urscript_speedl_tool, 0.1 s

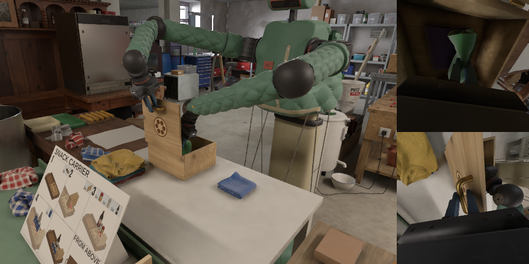R -182 292 1073, 26 92 28, 63 -38 68, 18. L -75 504 1186, -26 93 25, -62 -36 70, 11. Camera 616, 1 35 94, 100 -2 0

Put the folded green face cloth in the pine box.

speedl(in_tool([0.000, 0.000, 0.000, 0.00, 0.00, 0.00]), a=5) # right
rq_move(214) # right
speedl(in_tool([-0.001, -0.007, 0.002, 0.00, 0.00, 0.00]), a=5) # left
rq_move(241) # left
